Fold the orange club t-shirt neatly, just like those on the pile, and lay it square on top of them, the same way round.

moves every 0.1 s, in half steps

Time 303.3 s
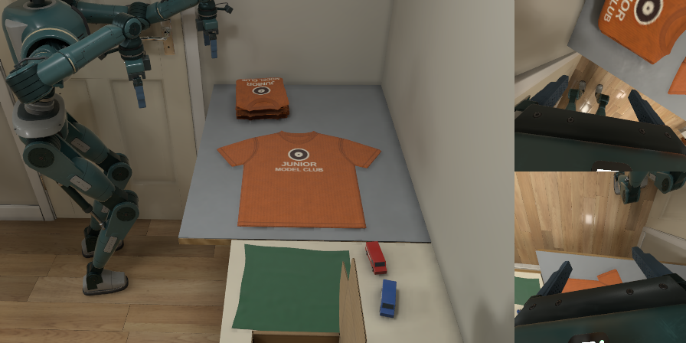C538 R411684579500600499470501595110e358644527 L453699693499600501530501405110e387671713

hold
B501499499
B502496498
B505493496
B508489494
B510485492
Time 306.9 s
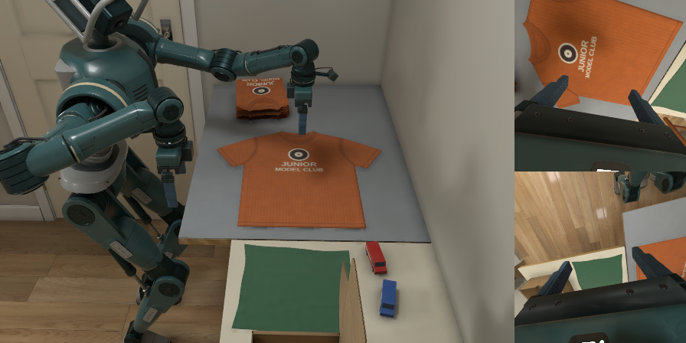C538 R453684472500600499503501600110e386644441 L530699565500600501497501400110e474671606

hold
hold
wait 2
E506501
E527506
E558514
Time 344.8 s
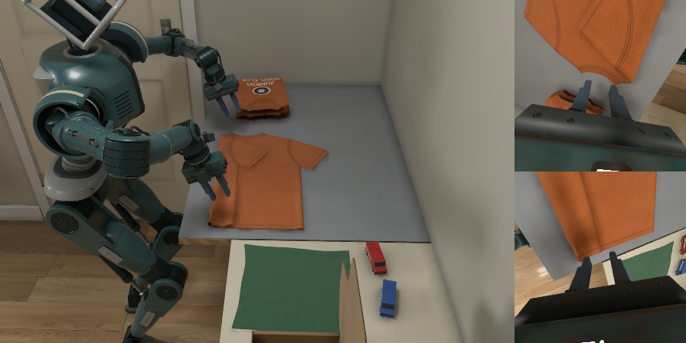C538 R476727514536593499593464496033e438643449 L480725623536593499407536504033e422688687

B545499501
B533500500
R498498500 B515500500
hold
hold
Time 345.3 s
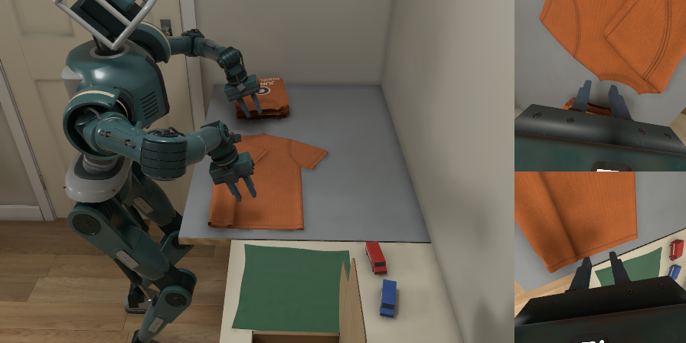C538 R490727514536593499593464497033e452643448 L494725622536593499407536503033e437688686

hold
hold
hold
L500500500
hold
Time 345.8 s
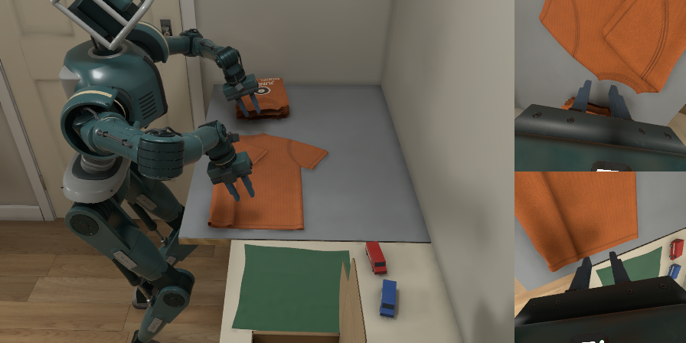C538 R490727514536593499593464497033e452643448 L493725622536593499407536503033e436688686

hold
hold
R506500500500500502500 L510500496500500502500
R516500499500500506500e502510498 L522500489500500506500
R526502499500500510500e506516500 L535502483500500510500
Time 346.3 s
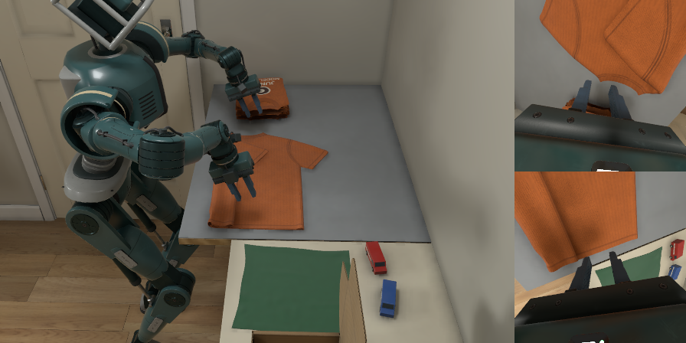C538 R491727514534594499594466497033e452644449 L496725621534594499406534503033e439689685

R530504497500500512500e508514502 L545502478500500512500
R536506499500500512500 L555504472500500514500
R542508499500500514500 L565504470500500514500
R544510499501500516500 L567506468500500514500
R544512497501500516500 L567508468500500514500
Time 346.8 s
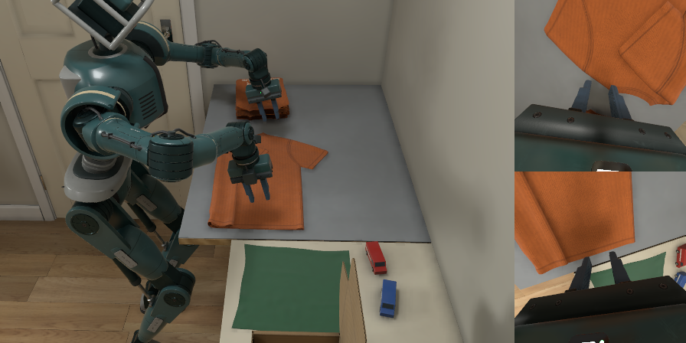C538 R501729513522598499598478496033e456646452 L511726614522598499402522503033e455694672

R542514497500500514500 L565508470500500514500
R540514497500500512500 L565510472500500512500
R540514499500500510500 L565512472500500510500
R538516499500500510500 L563514472500500510500
R536520497500500510500 L563518472500500510500
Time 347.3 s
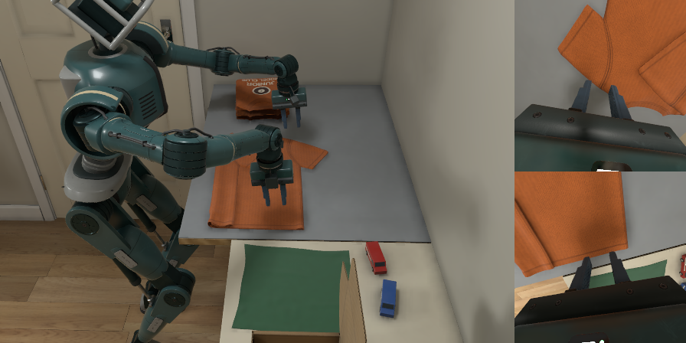C538 R511733512510599499599490496033e462650457 L528729606510600500401510504033e468693655

R536524497500500510500 L561524474500500508500
R534526497500500508500 L561532474500500508500
R532528497500500506500 L559536476500500506500
R528528497500500506500e517516523 L553536478500500506500
R524524497500500506500e515516522 L545532482500500504500
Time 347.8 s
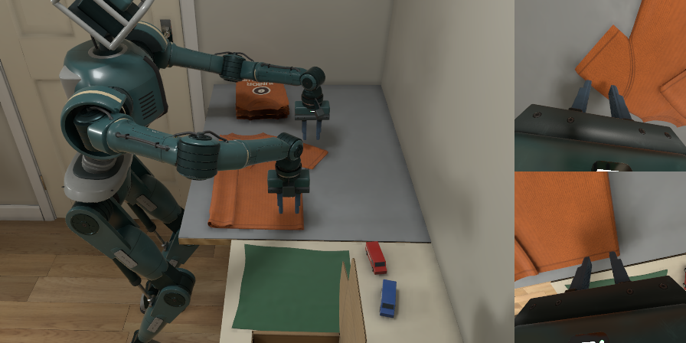C538 R520740511502600500600498496033e468655464 L543737600501600500400501504033e477689637

R518518499e508512514 L534526487500500502500
R512514500e508510512 L524520491
R506508500500500500500
hold
hold
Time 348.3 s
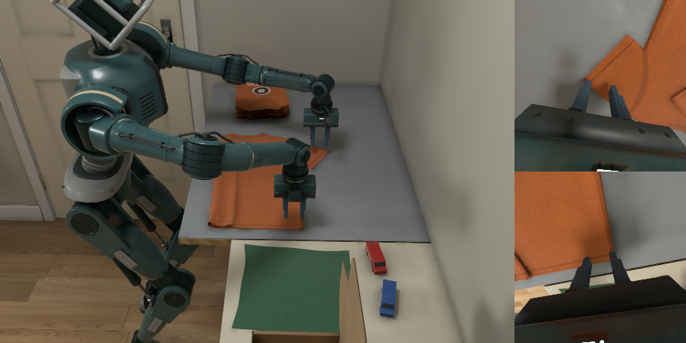C538 R523743511500600500600500496033e470657467 L548741598500600500400500504033e480687629

hold
R500502500 L500502500
R500510500 L500512500
R502522500 L500524500500500502500
R502528502 L502530502
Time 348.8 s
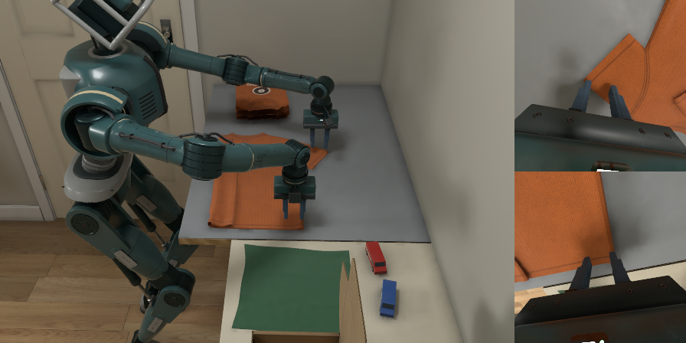C538 R523745511500600500600500496033e470659467 L548744598500600500400500504033e479688628

R502528502 L502530502
R502528500 L500528500500498500500
R502528500 L500528500
R502520500 L500520500
R500514500500500500497 L500512502
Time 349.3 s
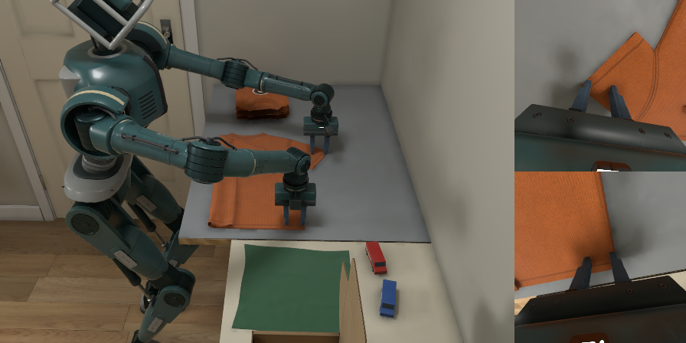C538 R523751511500600500600500496033e471662469 L548750598500600500400500503033e479689626

R500514500500500502496 L500514502
R500512500500500502490 L500512502
R500510500500500500503
L500510502
R500508498
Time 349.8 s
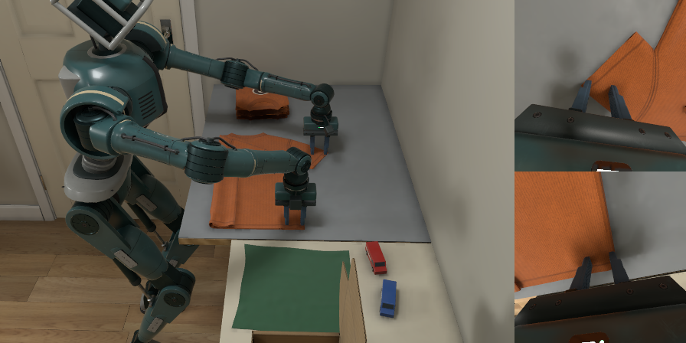C538 R523751511500600500600500496033e471662469 L548750598500600500400500503033e479690626

hold
L500508502
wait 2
R498510498500500500496 L500510502500500500496
hold
R500508498
hold
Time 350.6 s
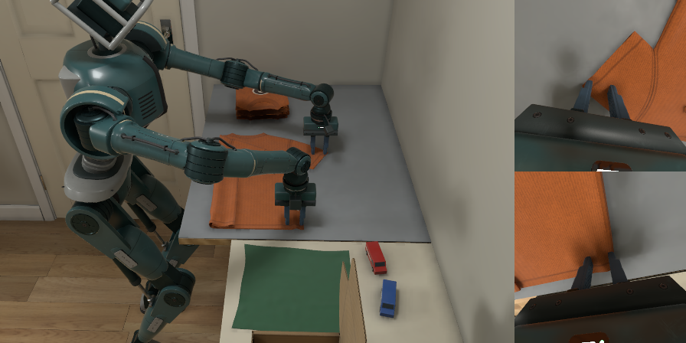C538 R523751511500600500600500496029e471662468 L549750598500600500400500503029e479690626

R500508498500500500496 L500508502502500502496
hold
R500510500498500500496 L500510500500500502496
R500508500
R500508500500500500496 L498508500500500500496
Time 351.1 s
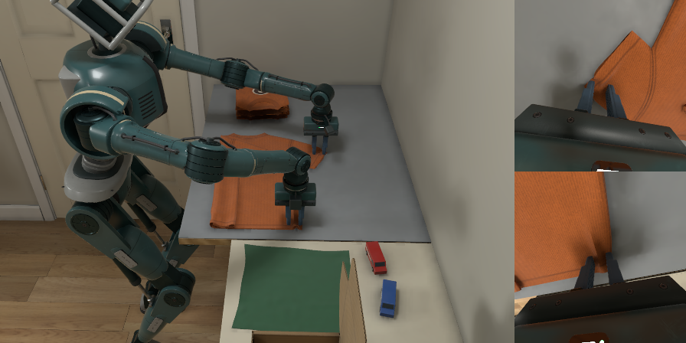C538 R523751511500600500600500496022e471662469 L549750598500600500400500504022e479689625

hold
R500508498500500502495 L498510502500500502496
hold
R500508500500500500496 L500510502500498502495
hold
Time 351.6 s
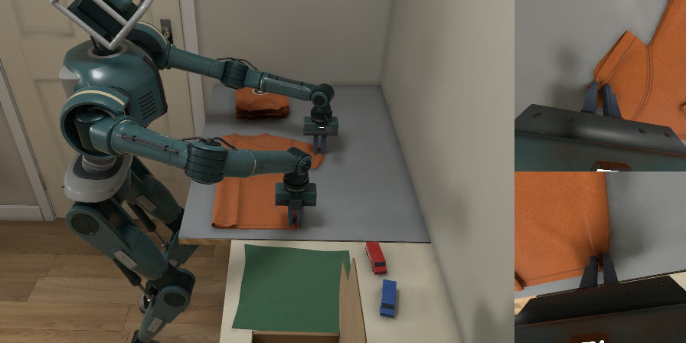C538 R523751511500600500600500496011e471662469 L549750598500600500400500503010e479689625

R500510500500500500497 L498508500500500500497
hold
R500508500500500500497 L500510502500500502497
hold
hold
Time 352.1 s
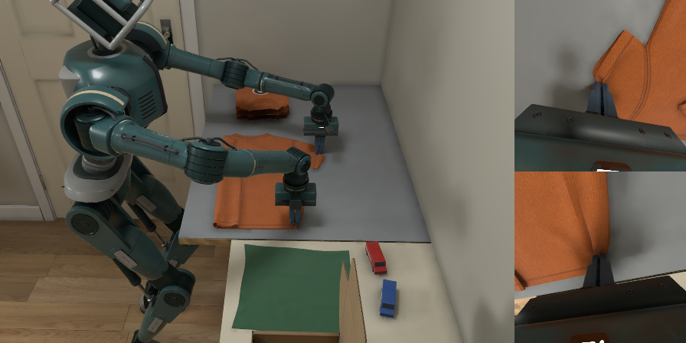C538 R523751511501600500600499496003e471662469 L549750598500600500400500503002e479689625

hold
hold
R498510498500500502490
hold
R500508498
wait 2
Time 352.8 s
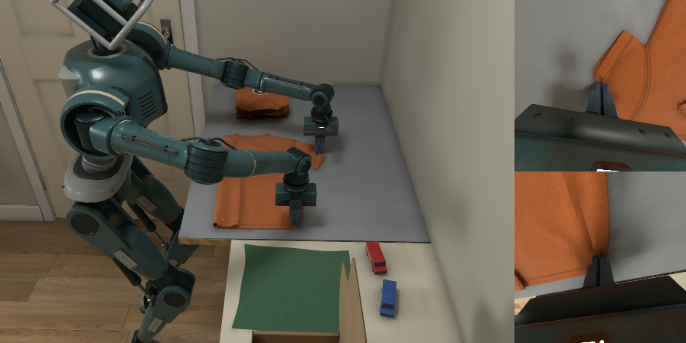C538 R523751511500600501600500496003e471662469 L549750598500600500400500504002e479689625

hold
R498510498
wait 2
R498508498498500500500 L496502502502500500500
R498506498498500498500 L494496502502500498500
R496502498498500496500 L492486502500500496500
R494498498500500496500 L490476500500500496500
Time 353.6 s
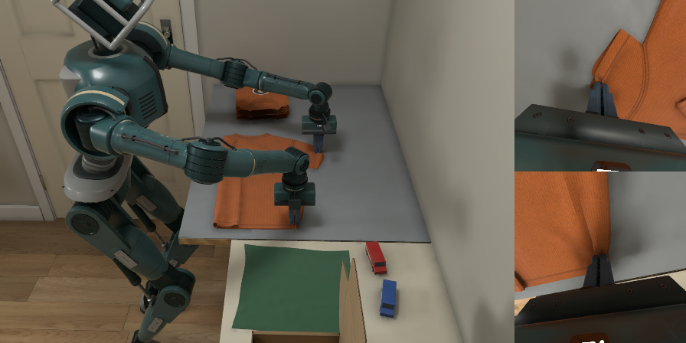C538 R523751511502600500600498496003e471662468 L547748598502600500400502504002e478691629

R494494498500500494500 L486466500500500494500
R496490500500500492500 L484464501500500492500
R494488500500500492500 L480462501500500492500
R494488500500500492500 L478464501500500492500
R494490498500500490500 L476464501500500492500
